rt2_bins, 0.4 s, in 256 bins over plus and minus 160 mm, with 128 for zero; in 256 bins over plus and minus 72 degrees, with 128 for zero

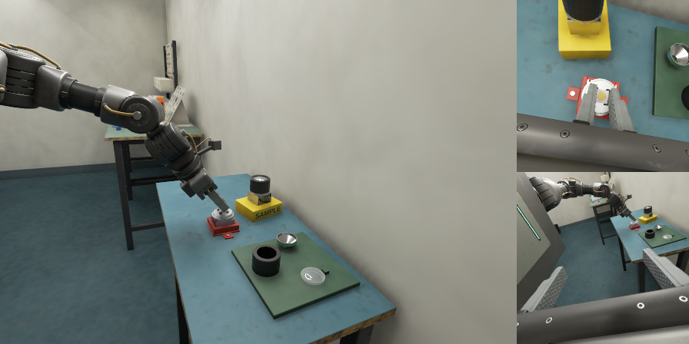R 331 -69 306, -15 96 -22, 99 15 -2, 110. L 443 662 69, 59 11 -80, 18 -98 0, 18. Camera 385 27 391, 22 92 -34, 98 -21 5

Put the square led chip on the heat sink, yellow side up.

0 128 128 128 128 128 128 0 128 128 123 128 128 128 224
